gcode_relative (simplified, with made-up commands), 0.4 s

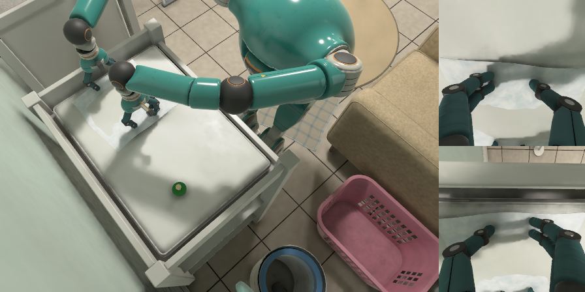R 565 -325 920, -1 0 -100, -100 -6 1, 57, tips 0 -38 145, 12 36 146, -12 37 146. L 549 -121 920, -1 0 -100, 100 7 -1, 58, tips 0 38 145, 12 -37 146, -12 -37 146. Camera 686 422 1837, -26 -30 -92, -76 65 0

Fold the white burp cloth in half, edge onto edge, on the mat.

T1 G91 G1 X0.0 Y0.0 Z0.0 A0.0 B0.0 C0.0 S42.9
T1 M100 (thumb) 0.0 5.6 -0.1
T1 M100 (index) 0.0 -6.2 -0.1
T1 M100 (middle) 0.0 -6.2 0.0
T2 G91 G1 X-0.3 Y0.0 Z0.5 A0.0 B0.0 C0.0 S44.6
T2 M100 (thumb) 0.0 -3.8 -0.2
T2 M100 (index) 0.0 5.8 -0.2
T2 M100 (middle) 0.0 5.7 -0.1
